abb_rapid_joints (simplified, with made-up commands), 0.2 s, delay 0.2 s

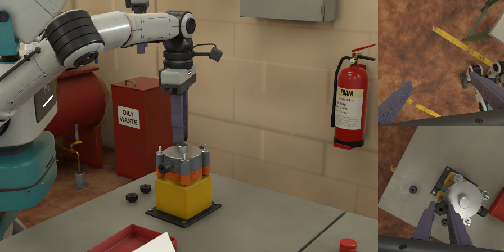R joints 128 18 -114 83 -53 86 72, 472 -81 166, 0 0 -100, -28 -96 0, 26. L joints 3 136 10 86 136 -102 5, 351 445 296, 0 0 -100, 0 -100 0, 128. Torso joints 229. Camera 484 -1299 572, 1 95 -30, 100 -1 -2
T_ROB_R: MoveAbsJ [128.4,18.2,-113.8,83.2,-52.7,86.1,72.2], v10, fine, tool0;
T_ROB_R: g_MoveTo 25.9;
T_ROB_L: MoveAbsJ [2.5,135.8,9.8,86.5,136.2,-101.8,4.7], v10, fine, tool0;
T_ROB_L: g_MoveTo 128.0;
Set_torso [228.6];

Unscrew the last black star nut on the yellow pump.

T_ROB_R: MoveAbsJ [122.3,20.1,-104.7,83.0,-59.7,91.5,22.2], v200, fine, tool0;
T_ROB_R: g_MoveTo 0.0;
